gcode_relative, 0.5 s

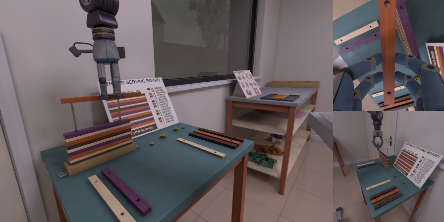R 771 -13 1077, -1 0 -100, 77 -63 -1, 16, tips 19 -15 145, 18 16 146, -18 16 145, -18 -16 145. Base. Camera 385 331 1132, 48 -85 -23, -87 -49 -4

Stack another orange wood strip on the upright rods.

G91 G1 X63.4 Y-22.4 Z9.6 A0.2 B-0.1 C19.8 S0.7
